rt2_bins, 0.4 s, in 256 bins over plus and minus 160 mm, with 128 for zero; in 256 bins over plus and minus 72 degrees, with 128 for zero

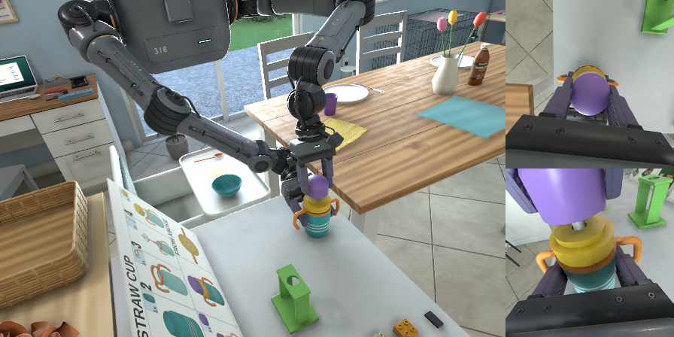R 550 158 56, 96 -3 -29, -3 -100 0, 70. L 547 158 154, 25 -3 -97, -11 -99 0, 53. Camera 1080 -197 651, -78 28 -56, 40 91 -10

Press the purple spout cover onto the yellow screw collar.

0 128 128 128 128 128 128 92 128 128 123 128 128 128 134
